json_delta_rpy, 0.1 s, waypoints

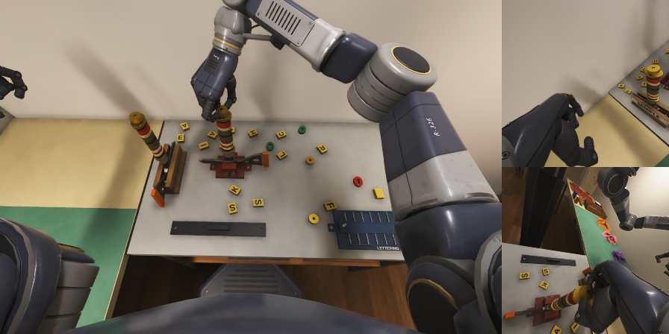R 467 79 1019, 0 0 -100, -81 59 0, 12, tips 17 28 106, 18 65 108, 6 44 73, -10 40 65, -22 39 58. L 419 499 1078, -1 -9 -100, -98 18 0, 26, tips 16 -19 107, 16 -75 108, 6 -44 74, -10 -40 66, -21 -39 59. Base. Head 1 60. Camera 100 4 1404, 50 1 -87, 2 -100 0

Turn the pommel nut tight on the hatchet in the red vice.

{"right": {"rotation": {"roll": -0.1, "pitch": 0.1, "yaw": -7.4}, "grip": 0.00, "thumb": {"thumb_x": 0.1, "thumb_y": 7.2, "thumb_z": -2.1}, "index": {"index_x": 1.3, "index_y": -9.2, "index_z": -3.2}, "middle": {"middle_x": 0.0, "middle_y": 0.0, "middle_z": -4.0}, "ring": {"ring_x": 0.0, "ring_y": 0.0, "ring_z": -4.1}, "little": {"little_x": 1.1, "little_y": 0.9, "little_z": -3.0}}, "left": {"position": {"x": 0.1, "y": -0.3, "z": 0.3}, "rotation": {"roll": -0.1, "pitch": 0.0, "yaw": 0.0}, "thumb": {"thumb_x": -0.2, "thumb_y": -0.4, "thumb_z": 0.9}, "index": {"index_x": 0.4, "index_y": 0.1, "index_z": 0.0}, "middle": {"middle_x": 0.0, "middle_y": -0.1, "middle_z": -0.3}, "ring": {"ring_x": -0.1, "ring_y": 0.1, "ring_z": 0.0}, "little": {"little_x": -0.4, "little_y": -0.1, "little_z": -0.9}}, "head": {"pan": 0.5, "tilt": -0.1}}
